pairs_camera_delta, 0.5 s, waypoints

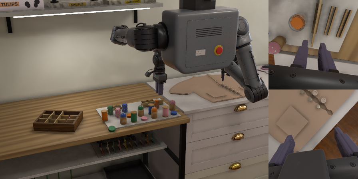R 619 -66 2056, 17 66 73, 95 8 -29, 94. L 157 15 2018, 2 94 35, -35 -32 88, 26. Camera 812, -2 -94 -35

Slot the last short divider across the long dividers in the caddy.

R: position x=+0 y=+0 z=+0 rotation rx=+0.0 ry=+0.0 rz=+0.1 | L: position x=+1 y=+58 z=+22
